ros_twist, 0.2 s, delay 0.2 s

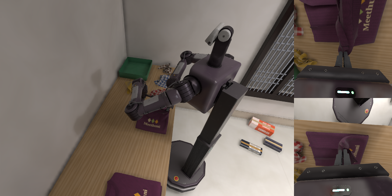R 267 66 165, 10 7 -99, -70 71 -2, 4. L 461 201 165, 18 -4 -98, -48 87 -12, 3. Base. Camera -240 778 1145, 52 -48 -70, -66 -75 2

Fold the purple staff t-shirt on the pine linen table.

right_twist: {linear: {x: 0.053, y: -0.075, z: -0.081}, angular: {x: -0.05, y: 0.07, z: -0.08}}
right_gripper: {position: 0.002}
left_twist: {linear: {x: 0.056, y: -0.072, z: -0.084}, angular: {x: 0.01, y: 0.13, z: 0.08}}
left_gripper: {position: 0.002}
cmd_vel: {linear: {x: 0.000, y: 0.000}, angular: {z: 0.00}}
